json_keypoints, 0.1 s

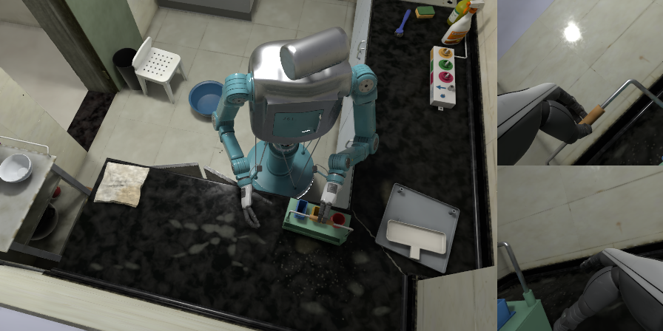R 492 -174 135, 58 66 -47, 81 -55 23, 96, tips 15 -12 123, 21 106 124, 4 106 125. L 557 33 253, 68 -23 -70, -63 30 -71, 11, tips 16 -34 124, 21 -60 126, 5 -60 125. Base. Camera 859 -251 1449, -41 2 -91, 8 100 -1
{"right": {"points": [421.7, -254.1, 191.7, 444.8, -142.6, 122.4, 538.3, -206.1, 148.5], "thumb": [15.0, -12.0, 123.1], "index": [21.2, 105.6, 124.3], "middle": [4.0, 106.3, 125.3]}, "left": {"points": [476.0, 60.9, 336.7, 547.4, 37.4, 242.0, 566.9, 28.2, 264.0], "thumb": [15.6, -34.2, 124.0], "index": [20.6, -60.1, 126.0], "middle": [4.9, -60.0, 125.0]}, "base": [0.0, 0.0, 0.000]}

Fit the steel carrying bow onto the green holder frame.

{"right": {"points": [421.7, -254.1, 191.6, 444.7, -142.7, 122.3, 538.3, -206.1, 148.4]}, "left": {"points": [475.9, 60.8, 322.3, 550.8, 35.7, 231.3, 563.4, 29.7, 245.6], "thumb": [18.2, -61.2, 112.2], "index": [19.6, -39.5, 117.4], "middle": [5.0, -53.1, 121.9]}}
